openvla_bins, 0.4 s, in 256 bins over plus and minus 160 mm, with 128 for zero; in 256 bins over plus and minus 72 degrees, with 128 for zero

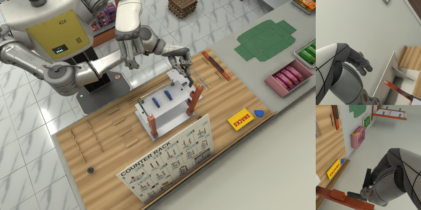R 126 -137 727, 46 87 16, 86 -49 18, 0, tips 17 41 134, 18 56 136, 7 48 68, -11 47 60. L -70 -148 514, 19 60 78, 8 -80 59, 57, tips 13 -14 134, 26 -87 136, 7 -88 135, -11 -43 71. Base. Camera 1701, -2 -38 -92

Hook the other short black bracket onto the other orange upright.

130 132 129 128 128 128 0 128 128 128 128 128 128 128 128 128 128 128 128 128 128 128 128 128 128 141 128 128 128 128 128 128 128 128 128 128 128 128 128 128 128
